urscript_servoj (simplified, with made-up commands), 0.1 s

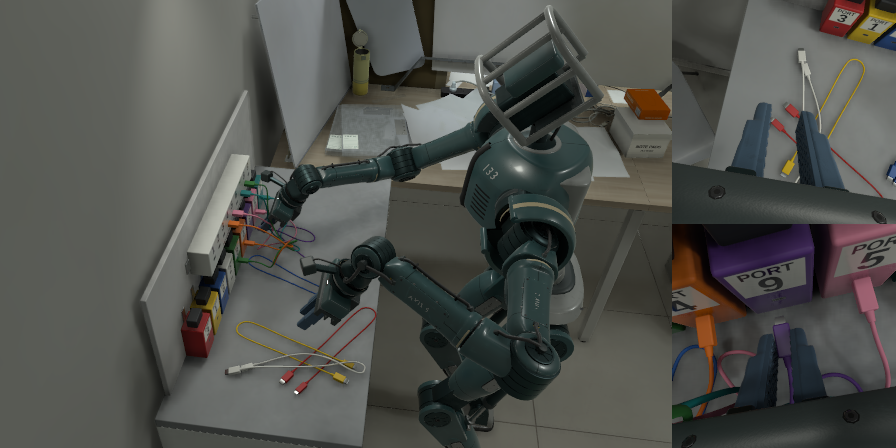R joints 53 8 -47 68 19 -76 40, 660 -79 45, 57 0 -82, -1 -100 0, 12. L joints 115 87 -98 116 81 -75 31, 462 408 259, 57 1 -82, 1 -100 0, 22. Torso joints 383. Base. Camera 318 1189 1175, 9 -75 -65, -99 -13 2
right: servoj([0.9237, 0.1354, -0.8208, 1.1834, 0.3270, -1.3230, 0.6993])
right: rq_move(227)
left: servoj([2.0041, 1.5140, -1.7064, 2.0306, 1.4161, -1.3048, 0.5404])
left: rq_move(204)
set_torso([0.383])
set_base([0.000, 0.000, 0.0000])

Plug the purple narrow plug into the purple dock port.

right: servoj([0.9309, 0.1322, -0.8188, 1.1673, 0.3309, -1.3161, 0.6917])
right: rq_move(255)
set_base([0.000, 0.000, -0.0001])
